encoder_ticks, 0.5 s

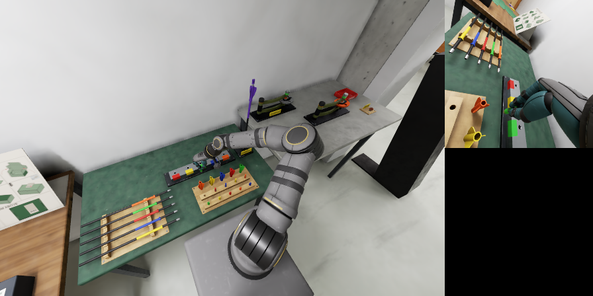R joints 64 62 62 113 -39 24 -46, 473 21 134, 0 0 -100, 57 82 0, 0, tips 12 31 105, 19 42 105, 5 44 105. Torso joints 588. Base. Camera 10 125 825, 59 -28 -76, -43 -90 0
2778,2750,2755,3331,1607,2317,1530,0,12,31,105,19,42,105,5,44,105,588,0,0,2048

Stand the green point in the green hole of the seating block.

2621,2939,2729,2971,1614,2448,1418,0,13,34,104,19,43,105,5,44,105,588,0,0,2048
